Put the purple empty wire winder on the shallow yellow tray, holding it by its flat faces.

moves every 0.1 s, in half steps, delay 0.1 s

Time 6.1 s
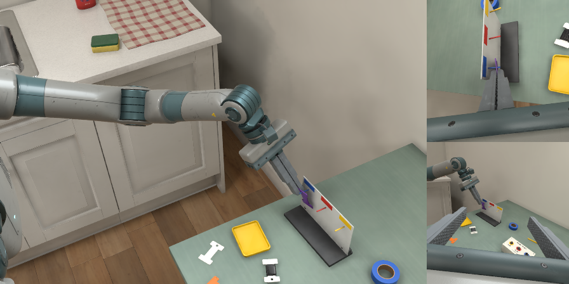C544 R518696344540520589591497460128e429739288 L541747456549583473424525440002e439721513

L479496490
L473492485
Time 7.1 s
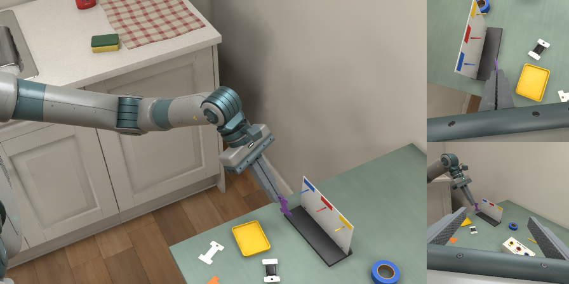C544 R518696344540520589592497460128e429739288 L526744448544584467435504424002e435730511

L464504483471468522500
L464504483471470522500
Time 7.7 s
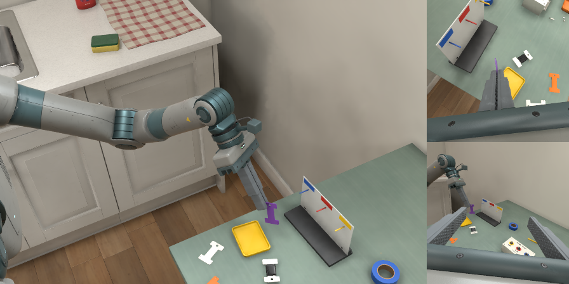C544 R518696344540520589592497460128e429739288 L518746443538582457460473412002e430738507

L466502482471470522500
L467502483470468523500
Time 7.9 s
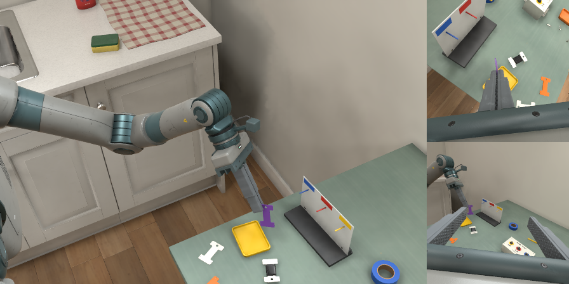C544 R518696344540520589592497460128e429739288 L515746441537581454470463412002e429741505

L467506483470468523500e472542466
L467512483470470520500
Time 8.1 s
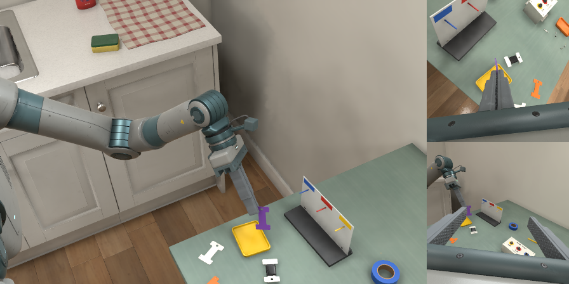C544 R518696344540520589592497460128e429739288 L513746440536579450481454413002e426745503

L472520483475474517500
L477530487480478513500
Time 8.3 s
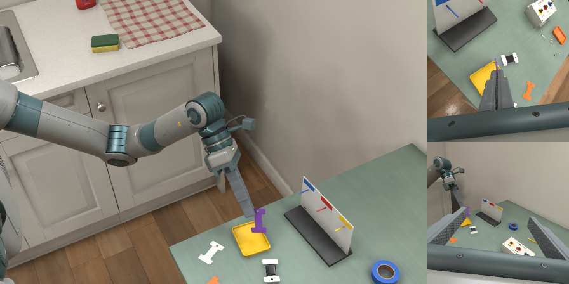C544 R518696344540520589592497460128e429739288 L510747438536577447491446416002e423749500

L483532492485484510500
L488532496490490507500
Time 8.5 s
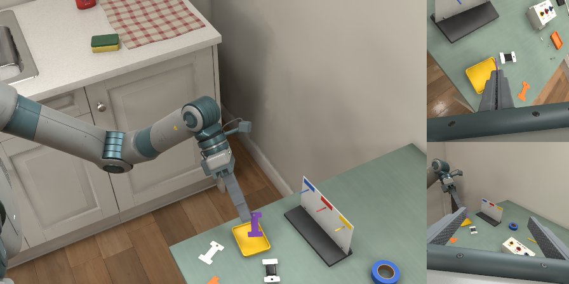C544 R518696344540520589592497460128e429739288 L509749438536575445497442419002e422750499

L492522498
hold
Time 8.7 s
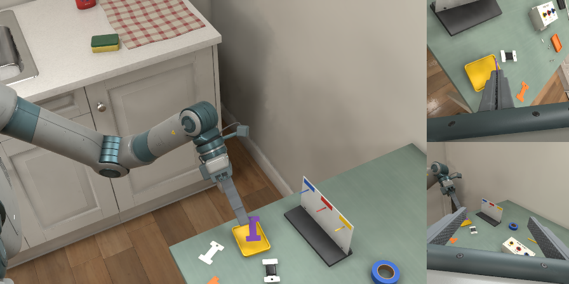C544 R518696344540520589592497460128e429739288 L508753437536574444502439421002e418754498

hold
hold
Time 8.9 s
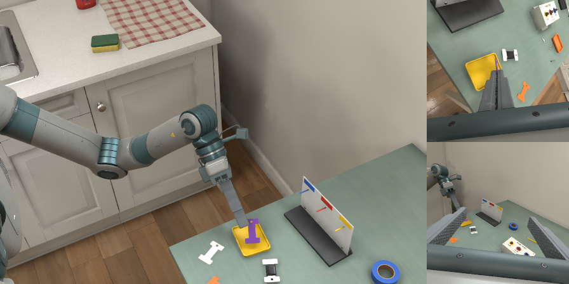C544 R518696344540520589591497460128e429739288 L507754437536574443502439421002e418754498

hold
L497508499501498497500
L496516498499496496500
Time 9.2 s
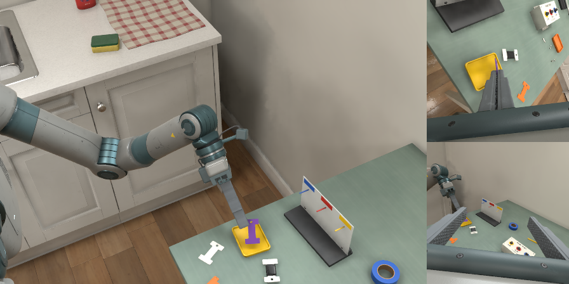C544 R518696344540520589591497460128e429739288 L507754437536574443502439421002e418754498

L496520498499496496500
L497516499
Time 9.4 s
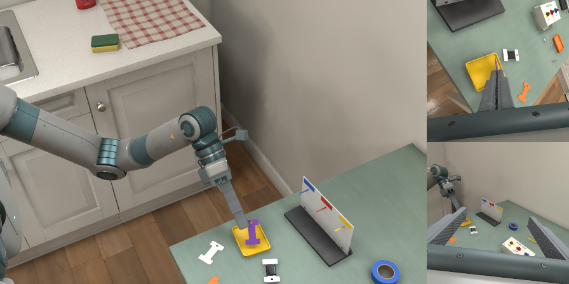C544 R518696344540520589591497460128e429739288 L507756436538574444502439421002e416756498

L498510501
L498506501
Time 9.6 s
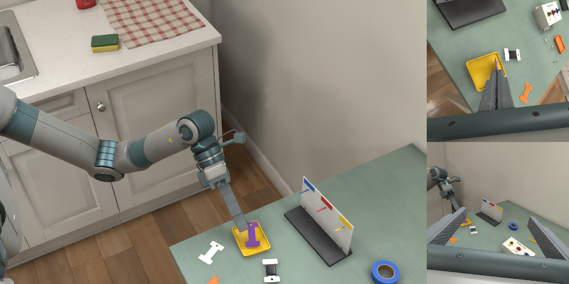C544 R518696344540520589592497460128e429739288 L507757436539573444503438421002e415756498

hold
L498500501
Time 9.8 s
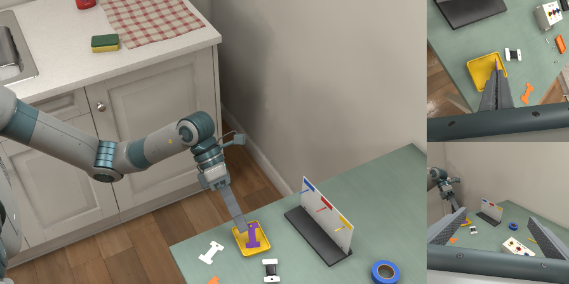C544 R518696344540520589591497460128e429739288 L507758436539573444503438421002e415757498

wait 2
L498500501500500500511
hold
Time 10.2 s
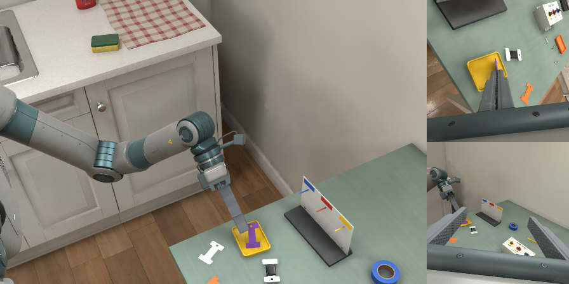C544 R518696344540520589591497460128e429739288 L507758436539573444502438421002e415757498

hold
hold
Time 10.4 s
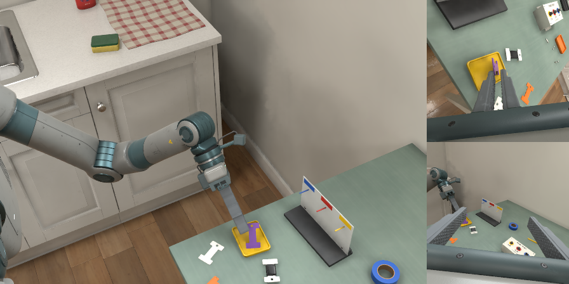C544 R518696344540520589591497460128e429739288 L508758436539573444503438421013e415757498

L496496501500500500519
hold
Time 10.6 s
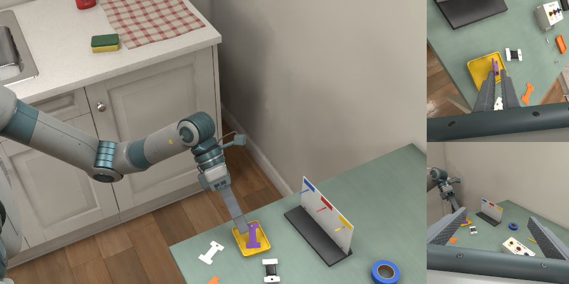C544 R518696344540520589591497460128e429739288 L508758436539573444503438421027e415757498

hold
L498498501
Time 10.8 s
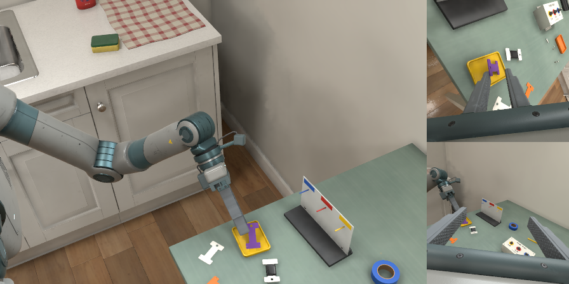C544 R518696344540520589591497460128e429739288 L507758436539573444503438421032e415757498

L498498501500500500519
L498498504
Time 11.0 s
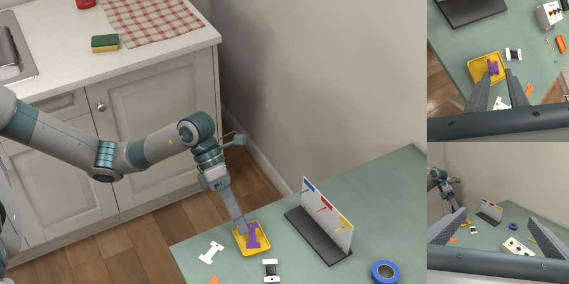C544 R518696344540520589591497460128e429739288 L507758436539573444503438421046e415757498

L497498509
L496498515
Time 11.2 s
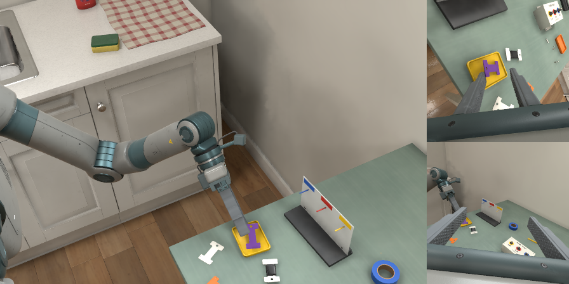C544 R518696344540520589591497460128e429739288 L507758436539573444503438421051e415756498

L496498522
L496494529
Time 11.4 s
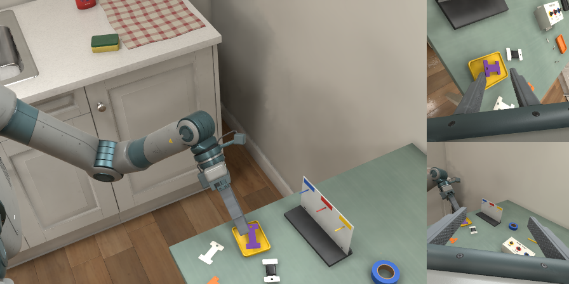C544 R518696344540520589591497460128e429739288 L507758438539573444503438421051e415757499

L497482531499500498515
L498462530
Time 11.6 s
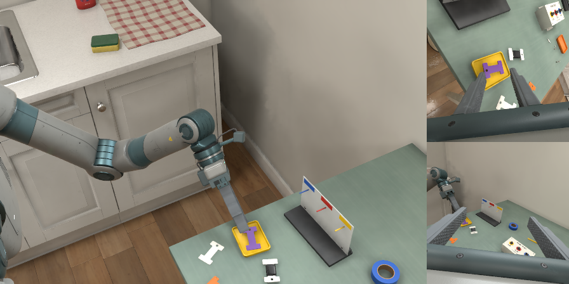C544 R518696344540520589592497460128e429739288 L507758439539573444503439421051e415756500

L497438528500500500525e525476512
L497416531e538464513
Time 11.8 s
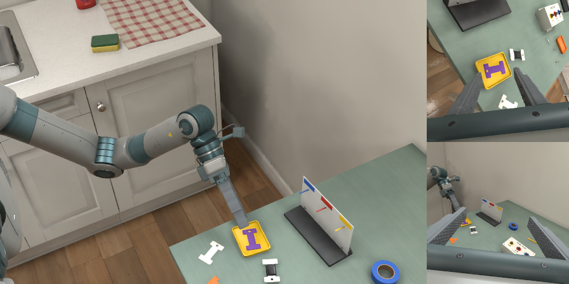C544 R518696344540520589592497460128e429739288 L507755443539573444502438421080e416755502

L497400531500500500526e545452520
L496392534e548436550
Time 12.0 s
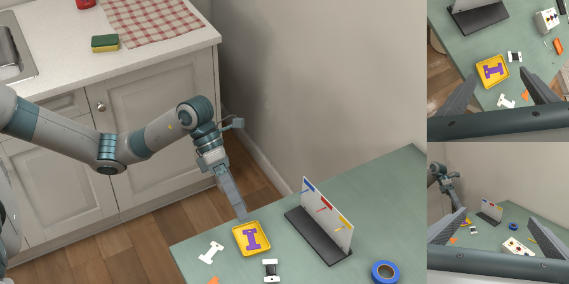C544 R518696344540520589591497460128e429739288 L507750444539573444503438421091e418753502

L495400532500500500511e543436553
L495418528e535440551
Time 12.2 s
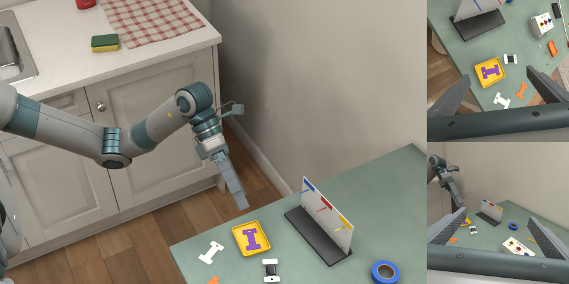C544 R518696344540520589591497460128e429739288 L507739448539573444503438421128e423746508

L495444518e523456538
hold
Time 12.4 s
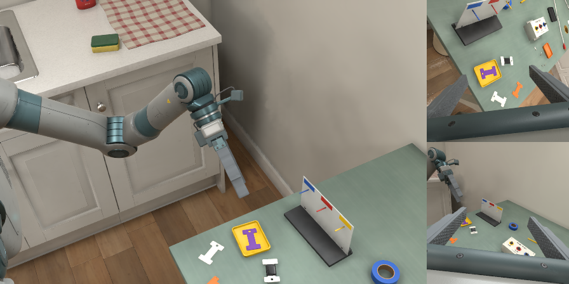C544 R518696344540520589592497460128e429739288 L507732450539573444503438421128e425742512

L498486504
hold
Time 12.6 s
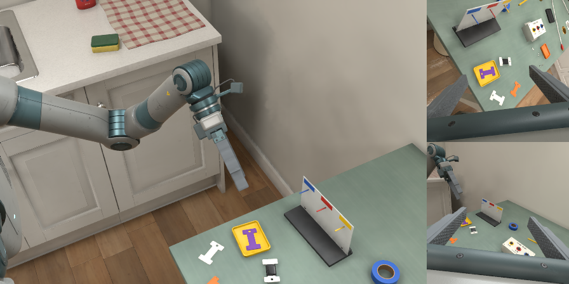C544 R518696344540520589591497460128e429739288 L507730450539573444503438421128e426741513

hold
hold
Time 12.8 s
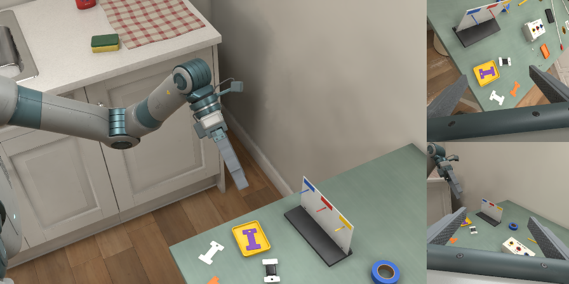C544 R518696344540520589591497460128e429739288 L507730451539573444503438421128e426740513

hold
hold
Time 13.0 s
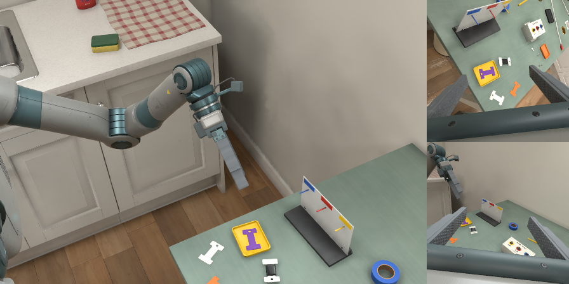C544 R518696344540520589591497460128e429739288 L507730451539573444503438421128e426740513

hold
hold
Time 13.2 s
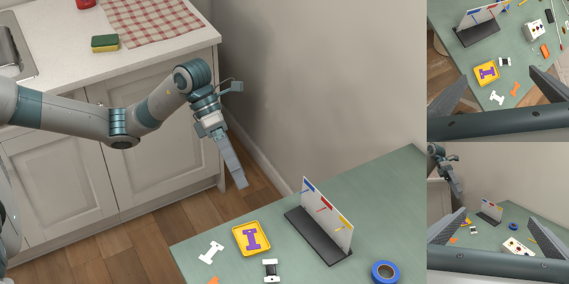C544 R518696344540520589591497460128e429739288 L507730451539573444503438421128e426740513

hold
hold
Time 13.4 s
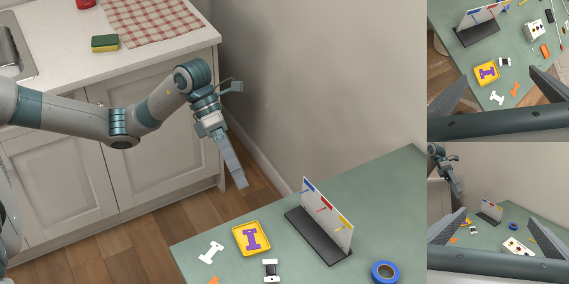C544 R518696344540520589591497460128e429739288 L507730451539573444503438421128e426740513

done
